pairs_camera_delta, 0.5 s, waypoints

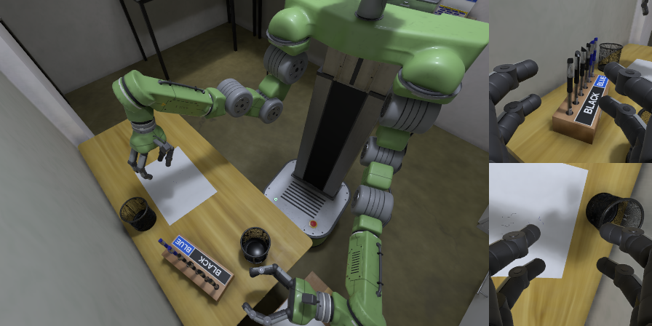R -276 11 729, -9 71 70, -59 54 -61, 53, tips 19 -34 146, 18 34 147, -18 34 147, -18 -34 147. L 18 306 570, -98 -15 16, 21 -80 56, 59, tips 18 38 147, 18 -37 147, -18 -37 147, -18 37 147. Base. Camera 805, -4 -58 -82

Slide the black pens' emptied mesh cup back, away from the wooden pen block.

done
